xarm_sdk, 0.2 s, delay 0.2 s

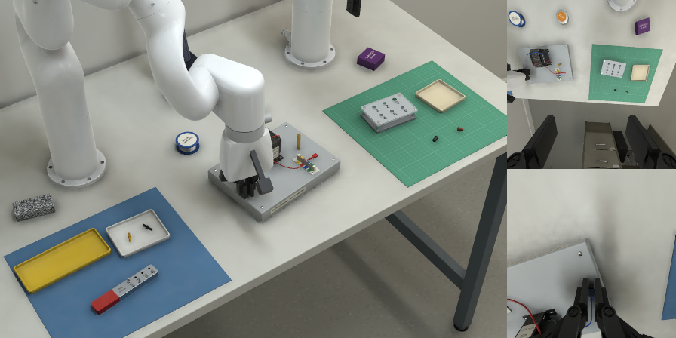R 369 -104 55, 0 0 -100, -24 -97 0, 8. L 366 210 368, 0 0 -100, 0 100 0, 89. Camera 1336 -815 1281, -57 43 -70, 61 79 -1
right.set_servo_cartesian([368.7, -103.8, 55.0, 180.0, 0.0, -14.1])
right.set_gripper_position(72)
left.set_servo_cartesian([365.9, 209.5, 367.8, 180.0, 0.0, -180.0])
left.set_gripper_position(850)

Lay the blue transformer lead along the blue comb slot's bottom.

right.set_servo_cartesian([370.6, -98.3, 70.8, 180.3, -0.9, -10.9])
right.set_gripper_position(0)
